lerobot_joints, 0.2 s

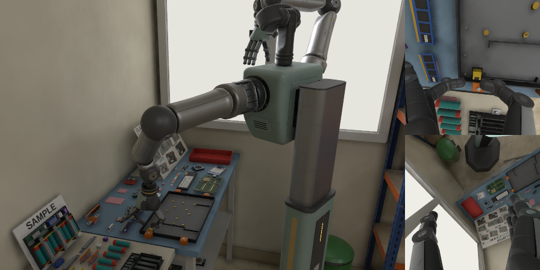R joints 0 147 59 121 -84 73 69, 292 -179 604, 0 0 -100, 0 100 0, 126, tips 0 -75 145, 23 74 147, 0 74 147, -23 74 147. L joints 72 94 -113 117 -48 -20 134, 294 490 33, 8 4 -100, -88 -47 -9, 23, tips 0 21 129, 23 -101 130, 0 -19 131, -23 -101 130. Torso joints 815. Base. Camera -615 1117 790, 66 -67 -34, -71 -70 0
{"right_j1.pos": -0.4, "right_j2.pos": 147.0, "right_j3.pos": 59.2, "right_j4.pos": 120.5, "right_j5.pos": -84.3, "right_j6.pos": 73.4, "right_j7.pos": 69.2, "right_grip.pos": 100, "right_thumb_x.pos": 0.0, "right_thumb_y.pos": -75.3, "right_thumb_z.pos": 145.1, "right_index_x.pos": 23.0, "right_index_y.pos": 73.7, "right_index_z.pos": 146.7, "right_middle_x.pos": 0.0, "right_middle_y.pos": 73.6, "right_middle_z.pos": 146.7, "right_ring_x.pos": -23.0, "right_ring_y.pos": 73.6, "right_ring_z.pos": 146.7, "left_j1.pos": 71.9, "left_j2.pos": 93.8, "left_j3.pos": -113.1, "left_j4.pos": 116.9, "left_j5.pos": -47.6, "left_j6.pos": -19.8, "left_j7.pos": 133.9, "left_grip.pos": 18, "left_thumb_x.pos": 0.0, "left_thumb_y.pos": 21.0, "left_thumb_z.pos": 129.0, "left_index_x.pos": 23.0, "left_index_y.pos": -101.3, "left_index_z.pos": 130.4, "left_middle_x.pos": 0.0, "left_middle_y.pos": -19.2, "left_middle_z.pos": 130.8, "left_ring_x.pos": -23.0, "left_ring_y.pos": -101.3, "left_ring_z.pos": 130.4, "t1.pos": 815.2, "forward.pos": 0.0, "left.pos": 0.0, "turn_left.pos": 0.0}

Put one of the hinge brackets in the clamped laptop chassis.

{"right_j1.pos": -0.4, "right_j2.pos": 147.0, "right_j3.pos": 59.2, "right_j4.pos": 120.5, "right_j5.pos": -84.3, "right_j6.pos": 73.4, "right_j7.pos": 69.2, "right_grip.pos": 100, "right_thumb_x.pos": 0.0, "right_thumb_y.pos": -75.3, "right_thumb_z.pos": 145.1, "right_index_x.pos": 23.0, "right_index_y.pos": 73.6, "right_index_z.pos": 146.8, "right_middle_x.pos": 0.0, "right_middle_y.pos": 73.6, "right_middle_z.pos": 146.8, "right_ring_x.pos": -23.0, "right_ring_y.pos": 73.6, "right_ring_z.pos": 146.8, "left_j1.pos": 72.3, "left_j2.pos": 91.9, "left_j3.pos": -111.1, "left_j4.pos": 112.0, "left_j5.pos": -49.3, "left_j6.pos": -15.5, "left_j7.pos": 121.2, "left_grip.pos": 30, "left_thumb_x.pos": 0.0, "left_thumb_y.pos": 29.0, "left_thumb_z.pos": 129.0, "left_index_x.pos": 23.0, "left_index_y.pos": -102.8, "left_index_z.pos": 129.0, "left_middle_x.pos": 0.0, "left_middle_y.pos": -27.2, "left_middle_z.pos": 130.8, "left_ring_x.pos": -23.0, "left_ring_y.pos": -102.8, "left_ring_z.pos": 129.0, "t1.pos": 815.2, "forward.pos": -0.1, "left.pos": 0.1, "turn_left.pos": 0.0}
